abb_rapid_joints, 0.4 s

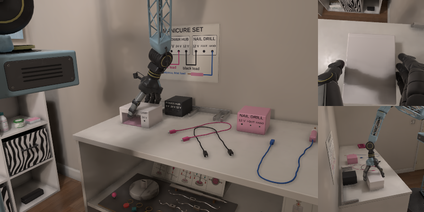R joints 6 60 22 99 13 26 -17, 689 234 72, -9 41 -91, 98 20 -1, 148, tips 0 -88 176, 30 84 178, 0 84 178, -30 84 178. Torso joints 657. Base. Camera -128 -655 420, 70 66 -27, 68 -73 -4
MoveAbsJ [6.5,60.3,22.4,99.5,12.7,25.8,-17.3], vmax, fine, tool0;
g_MoveTo 148.5;
Set_thumb [0.0,-88.1,175.6];
Set_index [30.3,83.7,178.3];
Set_middle [0.0,83.7,178.3];
Set_ring [-30.3,83.7,178.3];
Set_torso [657.2];
Set_base [0.0,0.0,0.0];

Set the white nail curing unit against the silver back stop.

g_MoveTo 136.4;
Set_thumb [0.0,-80.1,176.4];
Set_index [30.3,78.9,178.2];
Set_middle [0.0,78.9,178.2];
Set_ring [-30.3,78.9,178.2];
Set_base [0.1,0.0,0.0];
